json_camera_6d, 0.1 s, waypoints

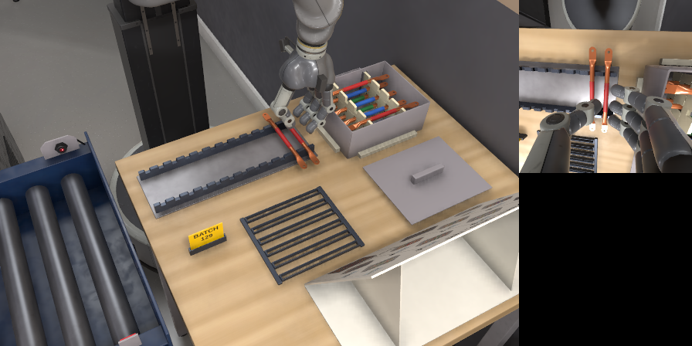R 86 -123 1171, -9 69 72, 89 -27 37, 13, tips 0 -19 176, 30 17 178, 0 17 178, -30 17 178. Base. Camera 1714, -1 -66 -75
{"arm": {"position": [0.086, -0.123, 1.171], "rotation": [-0.448, -0.674, 0.588, 0.890, -0.270, 0.368], "gripper": 0.013, "thumb": [0.000, -0.019, 0.176], "index": [0.030, 0.017, 0.178], "middle": [0.000, 0.017, 0.178], "ring": [-0.030, 0.017, 0.178]}, "base": [0.000, 0.000, 0.000]}

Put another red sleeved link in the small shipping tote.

{"arm": {"position": [0.086, -0.116, 1.179], "rotation": [-0.448, -0.670, 0.592, 0.890, -0.269, 0.368], "gripper": 0.012, "thumb": [0.000, -0.019, 0.176], "index": [0.030, 0.017, 0.178], "middle": [0.000, 0.017, 0.178], "ring": [-0.030, 0.017, 0.178]}, "base": [0.001, 0.000, 0.000]}
